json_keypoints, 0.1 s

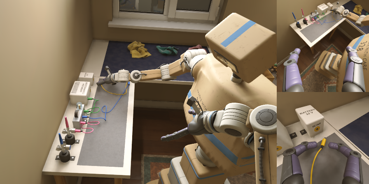R 442 -684 36, 50 -66 -56, -80 -61 0, 27, tips 0 -22 130, 0 22 131. L 269 87 388, 24 -66 -71, -85 -50 18, 126, tips 0 75 146, 0 -74 147. Base. Camera 566 548 945, -24 -74 -63, -96 26 6
{"right": {"points": [381.4, -605.2, 102.7, 460.4, -670.2, 35.6, 422.7, -698.8, 35.7], "thumb": [0.0, -22.4, 130.1], "index": [0.0, 21.6, 131.0]}, "left": {"points": [239.3, 166.0, 473.9, 206.7, 50.2, 401.3, 330.3, 123.7, 375.6], "thumb": [0.0, 74.6, 146.0], "index": [0.0, -74.1, 146.5]}, "base": [0.0, 0.0, 0.000]}

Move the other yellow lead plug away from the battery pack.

{"right": {"points": [384.3, -608.9, 98.9, 463.1, -673.9, 31.8, 425.7, -702.3, 31.8], "thumb": [0.0, -22.1, 130.1], "index": [0.0, 21.7, 131.0]}, "left": {"points": [239.3, 165.9, 473.9, 206.7, 50.1, 401.4, 330.3, 123.6, 375.6]}}
